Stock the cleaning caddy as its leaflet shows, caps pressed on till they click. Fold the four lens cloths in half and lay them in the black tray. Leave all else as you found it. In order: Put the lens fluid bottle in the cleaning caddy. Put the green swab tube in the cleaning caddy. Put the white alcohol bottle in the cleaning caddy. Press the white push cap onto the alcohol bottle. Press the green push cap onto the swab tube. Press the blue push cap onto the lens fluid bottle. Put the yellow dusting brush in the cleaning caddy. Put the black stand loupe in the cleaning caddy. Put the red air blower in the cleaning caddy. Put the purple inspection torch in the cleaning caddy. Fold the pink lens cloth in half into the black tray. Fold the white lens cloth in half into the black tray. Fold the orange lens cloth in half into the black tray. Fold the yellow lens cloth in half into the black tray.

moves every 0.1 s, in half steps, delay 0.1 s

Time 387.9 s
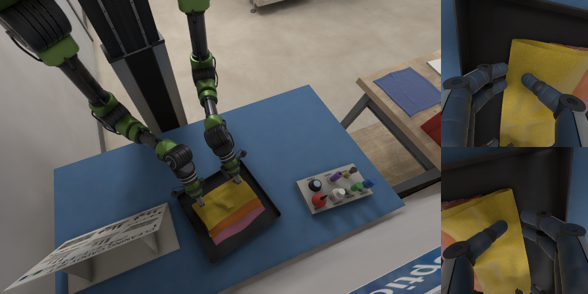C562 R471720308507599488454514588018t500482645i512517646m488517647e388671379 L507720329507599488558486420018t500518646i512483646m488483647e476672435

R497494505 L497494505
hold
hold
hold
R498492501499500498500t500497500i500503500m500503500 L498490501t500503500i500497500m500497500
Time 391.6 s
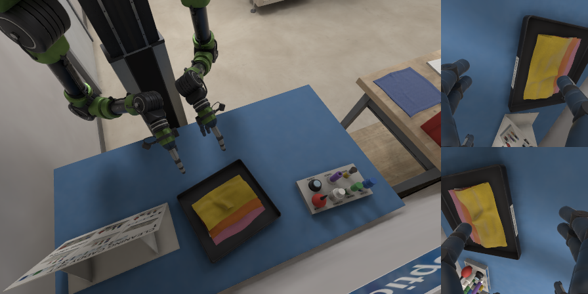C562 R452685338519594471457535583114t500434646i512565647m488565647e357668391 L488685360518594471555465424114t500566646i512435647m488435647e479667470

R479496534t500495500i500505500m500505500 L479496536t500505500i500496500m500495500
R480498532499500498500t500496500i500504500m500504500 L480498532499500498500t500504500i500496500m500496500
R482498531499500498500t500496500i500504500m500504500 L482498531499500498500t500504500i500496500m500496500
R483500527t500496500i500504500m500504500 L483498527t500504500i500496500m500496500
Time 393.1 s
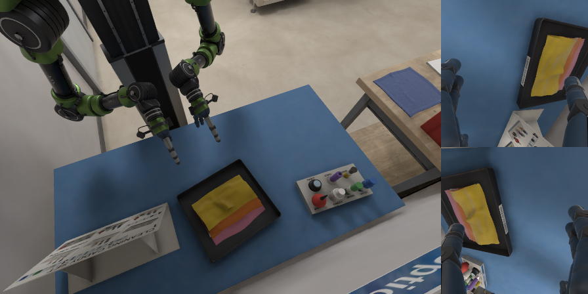C562 R447685347520593468457537582126t500425646i512574647m488574647e347666388 L482685368520593468555463425126t500575646i512426647m488426647e487664478

done
